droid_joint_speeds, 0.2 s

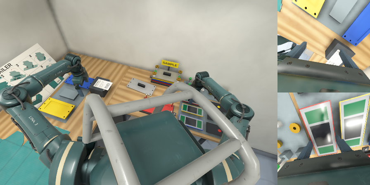R joints 86 35 -99 56 -86 79 -57, 597 -307 879, 0 1 -100, -98 22 0, 76. L joints 118 58 -123 83 -75 83 -64, 500 402 998, 0 0 -100, 99 11 0, 110. Torso joints 390. Base. Camera -32 15 1654, 63 5 -77, 11 -99 2

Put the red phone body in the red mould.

[0.09, 0.05, 0.01, 0.19, -0.01, 0.07, 0.14, 0.35, 0.00, 0.01, 0.00, 0.01, 0.00, 0.00, 0.00, 0.00, 0.000, 0.000, 0.000, 0.00]
